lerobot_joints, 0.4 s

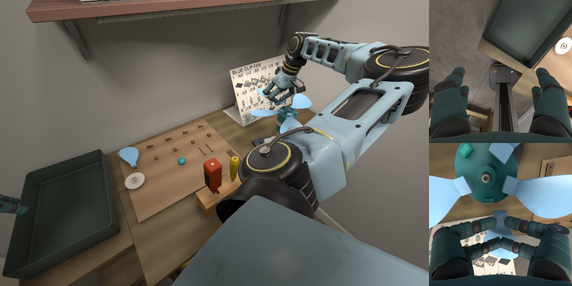R joints 59 129 -76 77 115 -74 -104, 162 -738 1032, 18 -9 -98, 60 80 4, 9, tips 19 -13 108, 19 13 108, -19 5 108, -19 -5 108. L joints 106 18 -92 76 -76 96 -31, 509 46 1078, 0 0 -100, 0 -100 0, 112, tips 19 66 131, 19 -66 131, -19 -66 131, -19 66 131. Torso joints 700. Base. Head -62 45. Camera 90 -74 1403, 33 -62 -71, -88 -47 0
{"right_j1.pos": 59.4, "right_j2.pos": 128.6, "right_j3.pos": -75.8, "right_j4.pos": 77.4, "right_j5.pos": 115.3, "right_j6.pos": -73.6, "right_j7.pos": -103.8, "right_grip.pos": 8, "right_thumb_x.pos": 18.6, "right_thumb_y.pos": -12.7, "right_thumb_z.pos": 107.6, "right_index_x.pos": 18.6, "right_index_y.pos": 12.8, "right_index_z.pos": 108.4, "right_middle_x.pos": -18.6, "right_middle_y.pos": 5.4, "right_middle_z.pos": 107.7, "right_ring_x.pos": -18.6, "right_ring_y.pos": -5.0, "right_ring_z.pos": 107.8, "left_j1.pos": 105.6, "left_j2.pos": 17.7, "left_j3.pos": -92.1, "left_j4.pos": 76.3, "left_j5.pos": -76.1, "left_j6.pos": 96.1, "left_j7.pos": -30.9, "left_grip.pos": 100, "left_thumb_x.pos": 18.6, "left_thumb_y.pos": 66.1, "left_thumb_z.pos": 131.0, "left_index_x.pos": 18.6, "left_index_y.pos": -66.1, "left_index_z.pos": 131.0, "left_middle_x.pos": -18.6, "left_middle_y.pos": -66.1, "left_middle_z.pos": 131.0, "left_ring_x.pos": -18.6, "left_ring_y.pos": 66.1, "left_ring_z.pos": 131.0, "t1.pos": 700.1, "forward.pos": 0.0, "left.pos": 0.0, "turn_left.pos": 0.0, "pan.pos": -62.0, "tilt.pos": 44.9}

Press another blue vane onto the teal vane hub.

{"right_j1.pos": 60.8, "right_j2.pos": 131.6, "right_j3.pos": -77.0, "right_j4.pos": 77.6, "right_j5.pos": 115.9, "right_j6.pos": -74.9, "right_j7.pos": -106.2, "right_grip.pos": 0, "right_thumb_x.pos": 18.6, "right_thumb_y.pos": -6.0, "right_thumb_z.pos": 102.9, "right_index_x.pos": 18.6, "right_index_y.pos": 2.5, "right_index_z.pos": 100.9, "right_middle_x.pos": -18.6, "right_middle_y.pos": -4.5, "right_middle_z.pos": 99.8, "right_ring_x.pos": -18.6, "right_ring_y.pos": 4.8, "right_ring_z.pos": 99.8, "left_j1.pos": 105.6, "left_j2.pos": 17.7, "left_j3.pos": -92.1, "left_j4.pos": 76.2, "left_j5.pos": -76.1, "left_j6.pos": 96.1, "left_j7.pos": -31.0, "left_grip.pos": 100, "left_thumb_x.pos": 18.6, "left_thumb_y.pos": 66.1, "left_thumb_z.pos": 131.0, "left_index_x.pos": 18.6, "left_index_y.pos": -66.1, "left_index_z.pos": 131.0, "left_middle_x.pos": -18.6, "left_middle_y.pos": -66.1, "left_middle_z.pos": 131.0, "left_ring_x.pos": -18.6, "left_ring_y.pos": 66.1, "left_ring_z.pos": 131.0, "t1.pos": 700.1, "forward.pos": 0.0, "left.pos": 0.1, "turn_left.pos": 0.0, "pan.pos": -61.9, "tilt.pos": 44.9}
